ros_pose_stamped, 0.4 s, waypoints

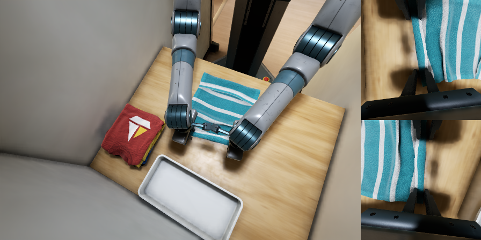R 604 -141 17, -8 5 -100, 99 -7 -8, 25. L 602 34 17, -9 -4 -100, -99 -4 9, 25. Camera 789 -23 812, -27 -21 -94, -31 94 -12
right_pose: {position: {x: 0.6041, y: -0.1409, z: 0.0166}, orientation: {x: -0.730, y: -0.682, z: 0.012, w: 0.046}}
right_gripper: {position: 0.0247}
left_pose: {position: {x: 0.6021, y: 0.0341, z: 0.0172}, orientation: {x: 0.721, y: -0.691, z: -0.020, w: 0.046}}
left_gripper: {position: 0.0245}

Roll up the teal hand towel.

right_pose: {position: {x: 0.6000, y: -0.1405, z: 0.0127}, orientation: {x: -0.730, y: -0.682, z: 0.013, w: 0.046}}
right_gripper: {position: 0.0136}
left_pose: {position: {x: 0.5977, y: 0.0343, z: 0.0142}, orientation: {x: 0.721, y: -0.691, z: -0.020, w: 0.046}}
left_gripper: {position: 0.0136}
